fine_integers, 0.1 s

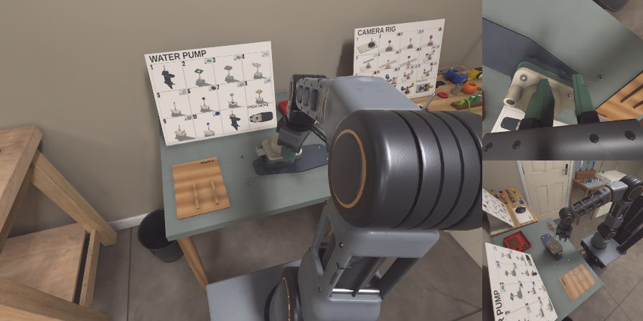R 409 -94 129, 2 1 -100, -66 75 -1, 26. Base. Head -14 49. Camera 16 147 590, 64 -16 -75, -25 -97 0
40853,-9446,12901,-10977,29168,30,2635,0,0,0,-2493,8484

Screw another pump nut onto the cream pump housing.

40066,-6111,12080,-5737,30707,35,2635,-10,0,-3,-2490,8483
